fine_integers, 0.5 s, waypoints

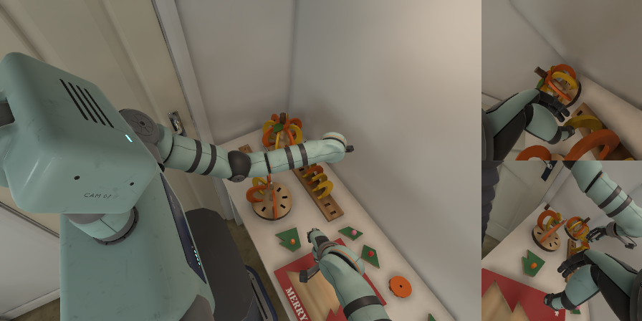R 358 -67 152, 0 0 -100, 34 94 0, 42, tips 13 12 105, 18 66 105, 3 67 105. L 535 224 138, 0 0 -100, 0 -100 0, 15, tips 12 -25 104, 20 -53 105, 6 -53 105. Base. Camera 132 -233 936, 17 57 -80, 91 -41 -10
35777,-6708,15193,-5456,-30916,54,4195,1275,1203,10456,1762,6643,10504,346,6673,10534,53461,22361,13795,31408,21,40,1523,1232,-2531,10414,2023,-5305,10499,559,-5324,10499,0,0,0

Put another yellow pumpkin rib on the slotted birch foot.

35822,-6700,15180,-5456,-30910,55,4200,1297,1231,10455,1760,6647,10503,349,6680,10532,53455,22423,12439,31391,9,49,461,1240,-3082,10417,2027,-4741,10507,559,-4637,10508,10,2,0
